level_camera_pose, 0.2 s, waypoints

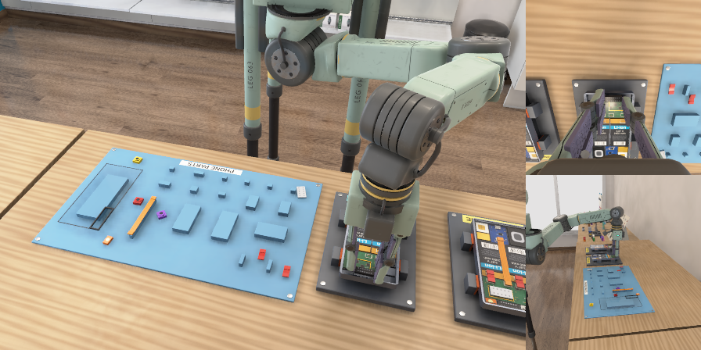R 150 516 401, 0 100 0, -97 0 26, 27. Camera 1433, 0 66 75, 100 0 0
R538629350500600500403500526027

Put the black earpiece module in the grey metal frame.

R538630350500600500403500526026
